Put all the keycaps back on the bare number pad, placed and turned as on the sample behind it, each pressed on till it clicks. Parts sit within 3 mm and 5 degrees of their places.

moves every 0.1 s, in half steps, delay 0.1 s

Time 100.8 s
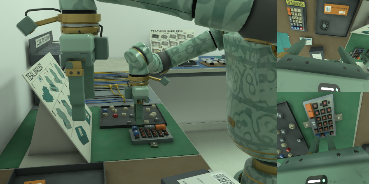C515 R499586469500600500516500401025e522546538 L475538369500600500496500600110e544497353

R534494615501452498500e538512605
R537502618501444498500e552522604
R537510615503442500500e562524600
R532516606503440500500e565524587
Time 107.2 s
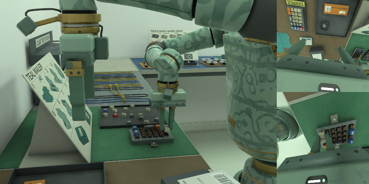C515 R522591466500600500401500486017e518536538 L475538369500600500496500600110e544497353

hold
R502504501
hold
hold
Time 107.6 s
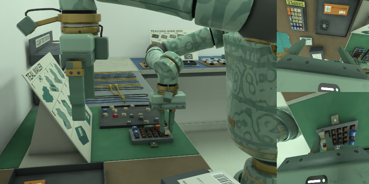C515 R523593466500600500401500486017e519538538 L475538369500600500496500600110e544497353

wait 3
R500498500500498500510
R500498500500498500503
R500494500
R502486501
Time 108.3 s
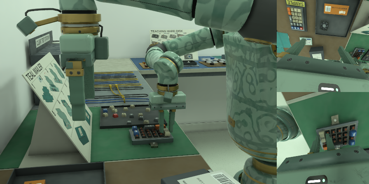C515 R522593466500600500401500485020e519538538 L475538369500600500496500600110e544497353

R502486501
R502492501
hold
hold
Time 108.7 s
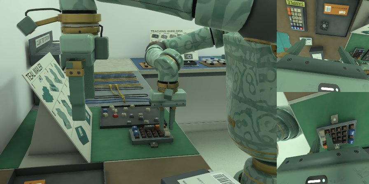C515 R523591466500600500401500485020e518536538 L475538369500600500496500600110e544497353

R500500500500500500479
hold
hold
R503498500
R503500500
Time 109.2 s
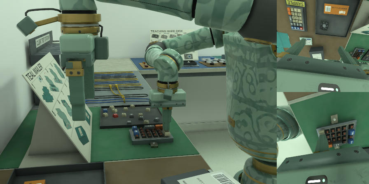C515 R522591466500600500401500485000e518536538 L475538369500600500496500600110e544497353

R500510500
R500520500
R500520500
R502524501
